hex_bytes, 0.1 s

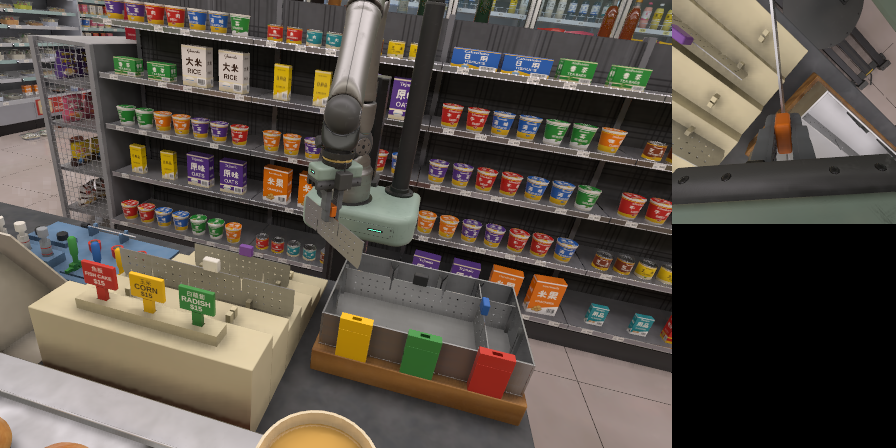R 30 379 828, -1 100 0, 85 1 52, 14. Base. Camera 548, 5 43 90, 99 -11 0

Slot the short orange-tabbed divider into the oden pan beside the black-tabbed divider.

7298B07E88048008EDFFF800800800
